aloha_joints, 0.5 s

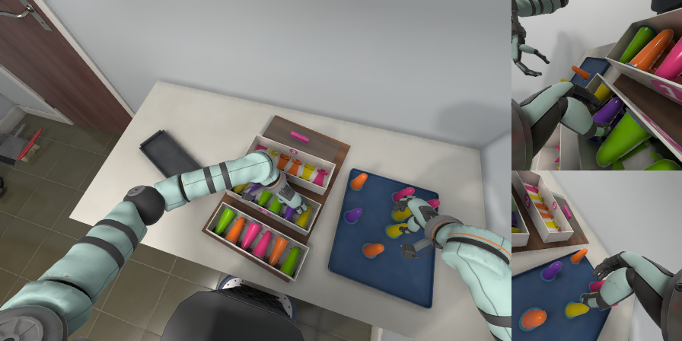R joints 23 62 -17 119 75 -84 54, 468 -301 171, 0 0 -100, 98 21 0, 37, tips 12 14 104, 18 64 105, 3 65 106. L joints 55 22 -56 74 109 -70 -43, 452 -39 53, 2 -12 -99, 25 96 -11, 31, tips 10 -17 104, 17 -61 105, 4 -61 105. Torso joints 282. Base. Camera 237 -29 760, 39 17 -91, 31 -95 -5
[0.958, 0.389, -0.980, 1.285, 1.895, -1.230, -0.751, 0.39, 0.010, -0.017, 0.104, 0.017, -0.061, 0.105, 0.004, -0.061, 0.105, 0.399, 1.089, -0.289, 2.071, 1.302, -1.471, 0.938, 0.46, 0.012, 0.014, 0.104, 0.018, 0.064, 0.105, 0.003, 0.065, 0.106, 0.282, 0.000, 0.000, 0.000]

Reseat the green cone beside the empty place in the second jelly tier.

[1.031, 0.465, -0.967, 1.422, 1.946, -1.284, -0.601, 0.39, 0.011, -0.018, 0.104, 0.017, -0.062, 0.105, 0.003, -0.061, 0.105, 0.399, 1.089, -0.288, 2.071, 1.301, -1.471, 0.938, 0.47, 0.013, 0.013, 0.104, 0.018, 0.064, 0.105, 0.003, 0.065, 0.106, 0.282, 0.000, 0.000, 0.000]
